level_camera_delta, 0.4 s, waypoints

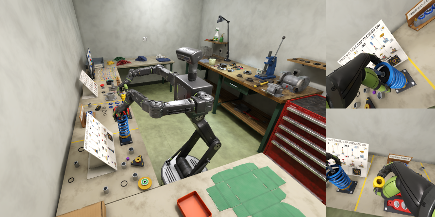R -359 621 1272, 9 87 -49, -99 1 -17, 31, tips 16 22 124, 24 67 125, 7 68 125, -10 43 56, -22 42 51. L -325 697 1025, 0 100 -1, 94 0 34, 76, tips 15 1 126, 24 -89 125, 6 -90 125, -10 -40 58, -21 -40 53. Base. Camera 929, 0 51 86, 100 0 0

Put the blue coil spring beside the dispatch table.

R500500500500500500485t502521495i498489497m500490496r500499501l501499501 L500432499500500501485t500459498i498524498m499521496r499499499l500499499 B500500500
